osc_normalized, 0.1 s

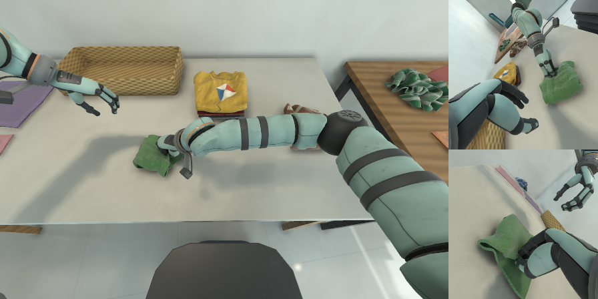R 450 172 19, 8 19 -98, 40 89 20, 1, tips 13 36 101, 16 51 104, 3 49 103. L 516 325 143, 1 0 -100, -27 96 0, 31, tips 13 -18 105, 18 -61 105, 3 -61 106. Base. Head 0 45. Camera 200 2 467, 51 0 -86, 0 -100 0

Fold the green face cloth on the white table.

[0.000, 0.000, 0.000, 0.000, 0.000, 0.000, 1.00, -0.001, 0.009, 0.000, 0.000, 0.000, 0.000, -0.001, -0.008, 0.001, 0.000, 0.000, 0.000, 0.000, 0.000, 0.000, 0.25, 0.000, 0.000, 0.000, 0.000, 0.000, 0.000, 0.000, 0.000, 0.000, 0.000, 0.000, 0.000, 0.000, 0.000]
